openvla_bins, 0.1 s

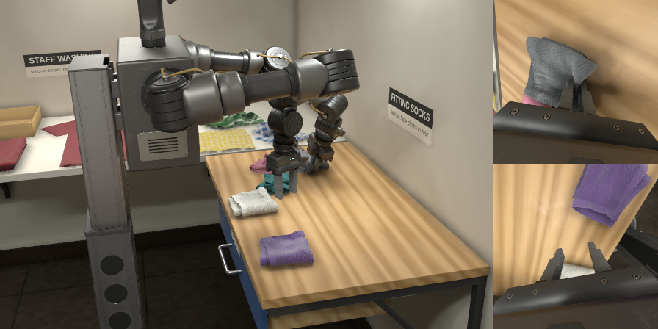R 112 77 1645, 4 93 36, -73 27 -62, 47. L 246 5 2101, -14 69 71, 36 70 -61, 11. Base. Camera 1608, -3 -93 -37

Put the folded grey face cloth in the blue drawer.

128 128 128 128 128 128 107 128 125 127 128 128 128 14 128 128 128
